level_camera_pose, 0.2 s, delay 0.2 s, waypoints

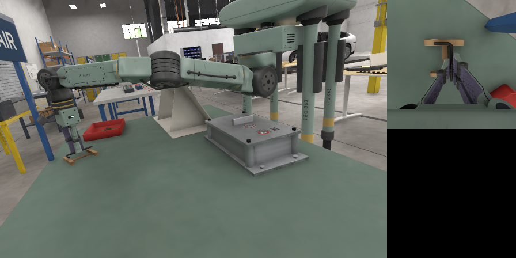R -447 247 705, 0 100 0, -74 0 68, 5. Base. Camera 1139, -4 30 95, 99 12 0
R388562426500600500426500568005 B500500500

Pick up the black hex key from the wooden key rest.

R393560427500600500455500589000 B500499500
